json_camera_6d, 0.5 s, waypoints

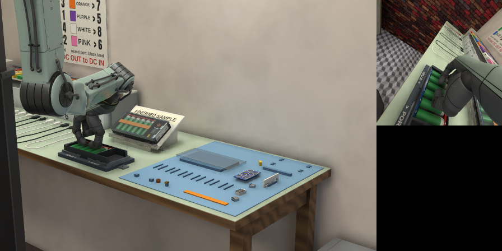R -296 64 1831, -2 95 30, -69 -23 68, 7, tips 23 38 128, 25 72 130, 8 54 76, -13 52 68. Camera 596, 0 -96 -28
{"arm": {"position": [-0.296, 0.064, 1.831], "rotation": [-0.721, 0.192, -0.666, -0.693, -0.230, 0.683], "gripper": 0.007, "thumb": [0.023, 0.038, 0.128], "index": [0.025, 0.072, 0.130], "middle": [0.008, 0.054, 0.076], "ring": [-0.013, 0.052, 0.068]}}

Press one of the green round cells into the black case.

{"arm": {"position": [-0.285, 0.041, 1.811], "rotation": [-0.923, 0.107, -0.370, -0.385, -0.247, 0.889], "gripper": 0.006, "thumb": [0.022, 0.038, 0.128], "index": [0.024, 0.074, 0.130], "middle": [0.008, 0.052, 0.087], "ring": [-0.013, 0.050, 0.076]}}
